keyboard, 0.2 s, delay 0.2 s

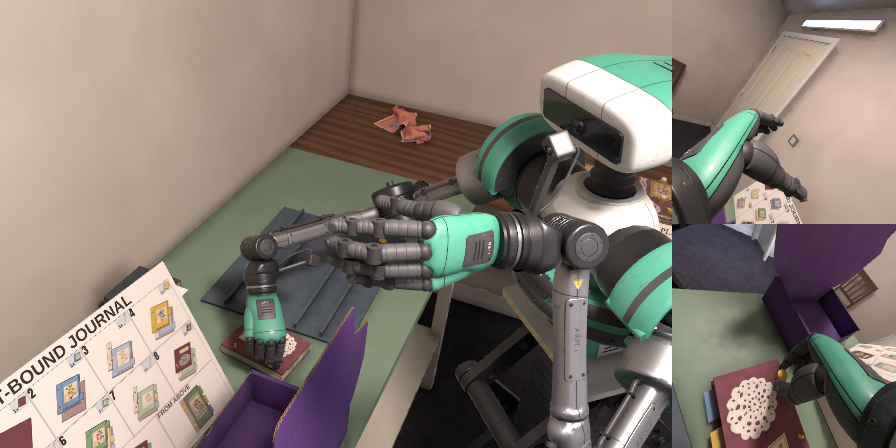R -67 938 909, -1 100 1, 22 1 -97, 4, tips 13 33 124, 16 62 125, 6 43 70, -10 40 62, -21 39 56. L 51 370 563, -89 11 44, 45 22 86, 96, tips 15 12 123, 21 -106 124, 4 -106 125, -13 -107 122, -28 -104 102. Base. Camera 979, 3 56 83, 100 -6 0

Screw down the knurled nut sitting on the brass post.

R> d1 f1 s1 e22 x4 thumb 1 0 0 middle 0 0 -1 ring 0 0 -1 little 0 0 -1
